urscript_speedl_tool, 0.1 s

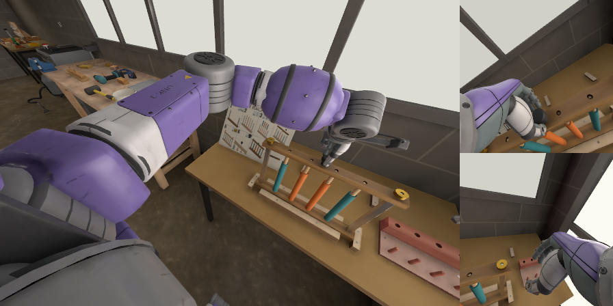R 468 290 127, -7 95 29, 97 0 23, 44, tips 15 17 124, 24 76 125, 6 76 126, -10 40 66. L 306 344 333, 0 100 -1, -52 -1 -85, 34, tips 15 -22 124, 24 -71 125, 6 -72 125, -10 -40 63. Base. Head 37 44. Camera 667, 0 70 72, 100 0 0

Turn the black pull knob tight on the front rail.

speedl(in_tool([0.000, 0.000, 0.000, 0.00, 0.00, 0.00]), a=5) # right
rq_move(135) # right
set_thumb([0.000, 0.000, 0.000]) # right
set_index([0.000, 0.000, 0.000]) # right
set_middle([0.000, 0.000, 0.000]) # right
set_ring([0.000, 0.000, 0.000]) # right
speedl(in_tool([0.005, -0.006, -0.002, -0.01, 0.04, -1.94]), a=5) # left
rq_move(162) # left
set_thumb([0.000, 0.000, 0.000]) # left
set_index([0.000, 0.000, 0.000]) # left
set_middle([0.000, 0.000, 0.000]) # left
set_ring([0.000, 0.000, 0.000]) # left
set_base([0.000, 0.000, 0.00])
set_head([0.00, 0.00])
